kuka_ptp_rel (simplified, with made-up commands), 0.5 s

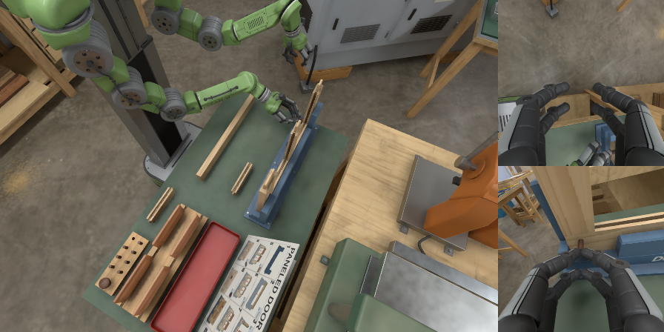R joints -50 13 14 70 116 64 -39, 588 176 67, 86 11 -49, 2 -98 -18, 0, tips 19 -7 147, 18 7 147, -18 7 147, -18 -7 147. L joints 21 -23 80 64 126 127 -71, 496 391 169, 26 24 -94, 97 -7 25, 34, tips 19 25 146, 18 -25 146, -18 -26 147, -18 25 147. Torso joints 669. Base. Camera 712 -497 972, -19 38 -91, 88 47 1

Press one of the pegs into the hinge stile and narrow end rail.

R: PTP_REL {A1 1.34, A2 2.17, A3 -0.78, A4 -2.40, A5 1.00, A6 -1.93, A7 0.31}
R: SET_thumb({thumb_x 0.0, thumb_y 4.8, thumb_z -2.4})
R: SET_index({index_x 0.0, index_y -7.3, index_z -3.1})
R: SET_middle({middle_x 0.0, middle_y -7.9, middle_z -3.5})
R: SET_ring({ring_x 0.0, ring_y 7.8, ring_z -3.5})
L: PTP_REL {A1 -0.12, A2 0.54, A3 -0.29, A4 -0.46, A5 0.01, A6 -0.13, A7 0.17}
L: GRIP(34.3)
